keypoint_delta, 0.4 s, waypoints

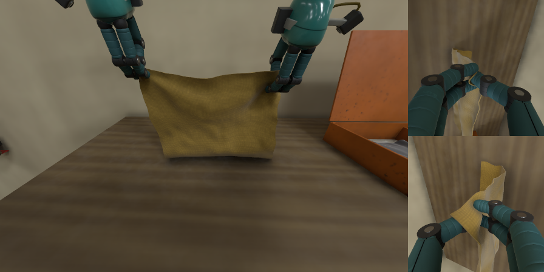R 160 47 332, 0 90 43, -1 43 -90, 0, tips 0 -4 141, 12 5 144, -12 5 145. L -135 16 322, 1 91 42, -1 -42 91, 0, tips 0 1 142, 12 -5 146, -12 -3 145. Base. Head 0 28. Camera 271, 0 47 88, 100 0 0

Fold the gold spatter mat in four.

R500529467500507486500505485t500516490i500487493m500486492 L501527466498507488498505487t500483489i500517491m500515492 B500500500
